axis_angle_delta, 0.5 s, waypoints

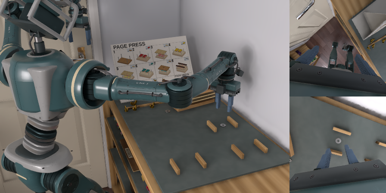R 434 -588 99, 0 -1 -100, -16 -99 1, 42. L 389 150 310, 0 0 -100, 0 -100 0, 110. Base. Camera -705 -947 708, 75 50 -43, 54 -84 -4

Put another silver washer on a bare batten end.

right position: 0.0 -0.3 -7.8; rotation: 0.65 -0.17 -0.74 0.8
left position: 0.0 0.0 0.0
